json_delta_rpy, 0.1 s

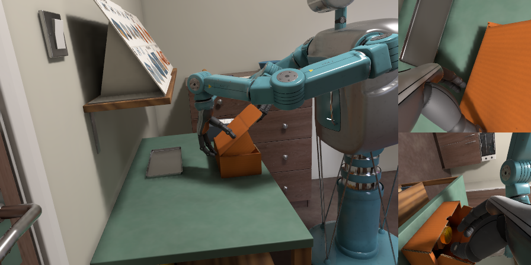R 419 -6 904, 61 12 -79, -5 99 11, 22, tips 15 28 124, 21 65 125, 4 65 125. L 569 137 860, -59 32 -74, -65 35 67, 86, tips 15 4 125, 21 -97 126, 4 -97 126. Base. Camera 669 1129 1205, -2 -96 -28, -99 5 -9

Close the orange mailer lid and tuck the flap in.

{"right": {"position": {"x": -2.8, "y": 3.0, "z": 5.1}, "rotation": {"roll": 0.0, "pitch": 3.8, "yaw": 0.3}}, "left": {"grip": 0.89}}
